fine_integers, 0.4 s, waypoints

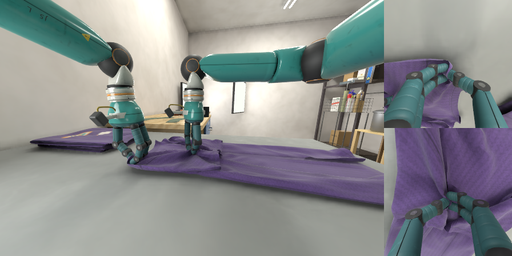R 508 -225 31, 0 0 -100, 97 -24 0, 0, tips 0 -5 141, 12 5 144, -12 6 144. L 533 -57 31, 2 -9 -100, 69 72 -5, 0, tips 0 5 142, 12 -7 144, -12 -7 144. Base. Head -28 10. Camera 178 -44 168, 87 -46 -17, -47 -88 0
50754,-22472,3147,-24740,-19297,43,0,0,-521,14134,1151,509,14351,-1152,636,14399,53337,-5733,3089,11455,28726,-1138,0,0,492,14151,1152,-742,14442,-1151,-715,14417,0,0,0,-4893,1757

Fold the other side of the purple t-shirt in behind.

50963,-22473,2685,-24737,-19306,41,41,0,1779,12734,1152,-1213,13410,-1151,-1324,13373,53342,-5724,3085,11457,28726,-1134,0,0,-1775,12702,1151,1260,13398,-1152,1272,13397,-7,-8,0,-4866,1759
